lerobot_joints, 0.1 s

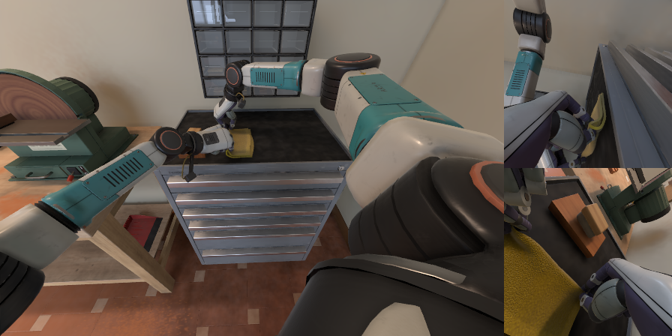R joints 102 63 -105 72 96 -57 -41, 608 -472 27, 2 -40 -92, 72 64 -26, 0, tips 20 47 119, 24 61 123, 8 52 121, -8 28 64, -17 31 57. L joints 76 -7 -84 65 110 -28 -85, 497 -361 28, 40 -59 -70, 54 77 -34, 0, tips 15 -43 121, 23 -57 122, 5 -45 120, -8 -29 64, -17 -31 56. Torso joints 406. Camera 104 -62 362, 51 -55 -66, -73 -68 0
{"right_j1.pos": 101.8, "right_j2.pos": 62.6, "right_j3.pos": -104.6, "right_j4.pos": 71.5, "right_j5.pos": 96.0, "right_j6.pos": -57.5, "right_j7.pos": -41.5, "right_grip.pos": 0, "right_thumb_x.pos": 19.6, "right_thumb_y.pos": 46.6, "right_thumb_z.pos": 118.6, "right_index_x.pos": 23.6, "right_index_y.pos": 61.0, "right_index_z.pos": 122.6, "right_middle_x.pos": 7.8, "right_middle_y.pos": 51.9, "right_middle_z.pos": 120.8, "right_ring_x.pos": -7.6, "right_ring_y.pos": 28.4, "right_ring_z.pos": 64.3, "right_little_x.pos": -16.7, "right_little_y.pos": 30.9, "right_little_z.pos": 56.6, "left_j1.pos": 75.8, "left_j2.pos": -7.5, "left_j3.pos": -83.7, "left_j4.pos": 65.1, "left_j5.pos": 110.3, "left_j6.pos": -27.6, "left_j7.pos": -85.0, "left_grip.pos": 0, "left_thumb_x.pos": 15.0, "left_thumb_y.pos": -43.5, "left_thumb_z.pos": 121.5, "left_index_x.pos": 23.3, "left_index_y.pos": -56.7, "left_index_z.pos": 121.6, "left_middle_x.pos": 5.3, "left_middle_y.pos": -44.9, "left_middle_z.pos": 120.0, "left_ring_x.pos": -7.7, "left_ring_y.pos": -28.9, "left_ring_z.pos": 64.2, "left_little_x.pos": -16.9, "left_little_y.pos": -31.2, "left_little_z.pos": 56.3, "t1.pos": 405.8}

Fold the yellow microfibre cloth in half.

{"right_j1.pos": 101.8, "right_j2.pos": 62.6, "right_j3.pos": -104.6, "right_j4.pos": 71.7, "right_j5.pos": 95.9, "right_j6.pos": -57.4, "right_j7.pos": -41.3, "right_grip.pos": 0, "right_thumb_x.pos": 17.6, "right_thumb_y.pos": 51.6, "right_thumb_z.pos": 115.6, "right_index_x.pos": 22.6, "right_index_y.pos": 53.0, "right_index_z.pos": 120.6, "right_middle_x.pos": 5.8, "right_middle_y.pos": 52.9, "right_middle_z.pos": 119.8, "right_ring_x.pos": -8.6, "right_ring_y.pos": 29.4, "right_ring_z.pos": 69.3, "right_little_x.pos": -16.7, "right_little_y.pos": 30.9, "right_little_z.pos": 58.6, "left_j1.pos": 75.8, "left_j2.pos": -7.5, "left_j3.pos": -83.7, "left_j4.pos": 65.2, "left_j5.pos": 110.3, "left_j6.pos": -27.6, "left_j7.pos": -85.0, "left_grip.pos": 0, "left_thumb_x.pos": 17.0, "left_thumb_y.pos": -54.5, "left_thumb_z.pos": 115.5, "left_index_x.pos": 22.3, "left_index_y.pos": -52.7, "left_index_z.pos": 120.7, "left_middle_x.pos": 6.3, "left_middle_y.pos": -49.9, "left_middle_z.pos": 120.0, "left_ring_x.pos": -8.7, "left_ring_y.pos": -28.9, "left_ring_z.pos": 67.2, "left_little_x.pos": -16.9, "left_little_y.pos": -32.2, "left_little_z.pos": 60.3, "t1.pos": 405.8}
